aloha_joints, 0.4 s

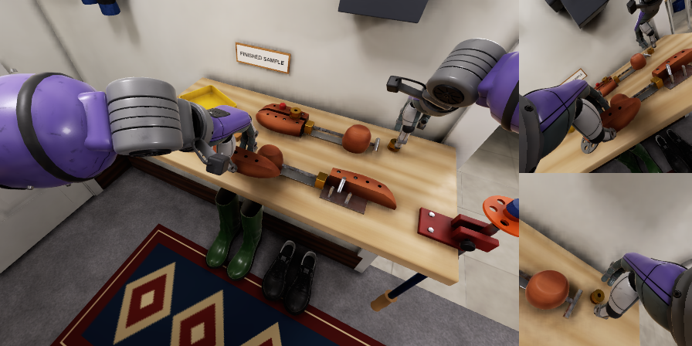R joints 126 41 -109 84 -120 59 -107, 662 -228 43, 0 0 -100, 96 -29 0, 48, tips 15 15 124, 24 79 125, 6 78 125, -10 40 66. L joints 100 57 -76 133 38 -69 62, 493 109 79, 19 -6 -98, -93 32 -20, 33, tips 15 -21 124, 24 -69 125, 6 -69 125, -11 -42 56. Torso joints 378. Base. Camera 179 14 404, 65 12 -75, 18 -98 0
[1.739, 0.992, -1.327, 2.325, 0.661, -1.200, 1.078, 0.34, 0.015, -0.021, 0.124, 0.024, -0.069, 0.125, 0.006, -0.069, 0.125, -0.011, -0.042, 0.056, 2.202, 0.715, -1.907, 1.469, -2.103, 1.038, -1.859, 0.50, 0.015, 0.015, 0.124, 0.024, 0.079, 0.125, 0.006, 0.078, 0.125, -0.010, 0.040, 0.066, 0.378, 0.000, 0.000, 0.000]

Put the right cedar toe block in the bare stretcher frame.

[1.794, 0.594, -1.381, 2.266, 0.579, -1.501, 1.275, 0.19, 0.017, -0.043, 0.118, 0.023, -0.058, 0.122, 0.005, -0.059, 0.121, -0.011, -0.042, 0.056, 2.201, 0.715, -1.908, 1.469, -2.104, 1.037, -1.858, 0.51, 0.015, 0.015, 0.124, 0.024, 0.079, 0.125, 0.006, 0.078, 0.125, -0.010, 0.040, 0.065, 0.379, 0.000, 0.000, 0.000]
